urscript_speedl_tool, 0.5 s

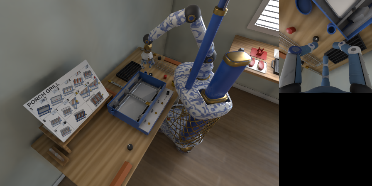R 83 849 995, 1 100 5, -95 0 31, 46, tips 0 -31 147, 26 15 147, -26 16 147. Base. Camera 1020, 2 77 63, 100 -3 0

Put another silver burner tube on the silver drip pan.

speedl(in_tool([-0.263, 0.057, 0.078, 0.02, 0.03, 1.15]), a=5)
rq_move(172)
set_thumb([0.000, 0.000, 0.000])
set_index([0.000, 0.000, 0.000])
set_middle([0.000, 0.000, 0.000])
set_base([0.000, 0.000, 0.000])
